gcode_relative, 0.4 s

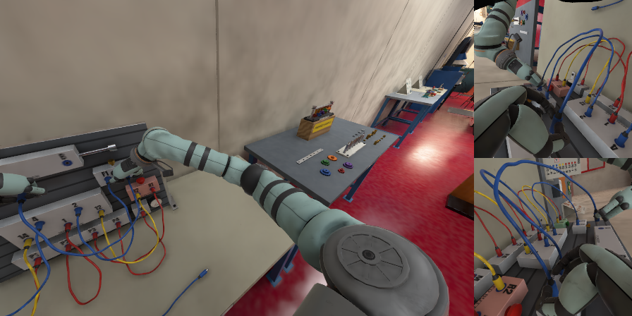R 622 -23 268, 57 4 -82, -1 100 4, 11, tips 15 23 90, 14 56 91, 5 36 62. L 587 168 338, 57 14 -81, 0 98 17, 2, tips 18 -28 91, 18 -48 92, 6 -38 52. Base. Head -38 31. Camera 108 -54 638, 64 -52 -57, -61 -79 5

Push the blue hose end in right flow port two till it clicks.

T1 G91 G1 X-1.1 Y0.9 Z0.5 A0.0 B0.0 C0.0 S5.3
T1 M100 (thumb) 0.0 4.1 0.0
T1 M100 (index) 1.0 -4.9 0.1
T2 G91 G1 X0.0 Y0.0 Z0.0 A0.0 B0.0 C0.0 S0.0
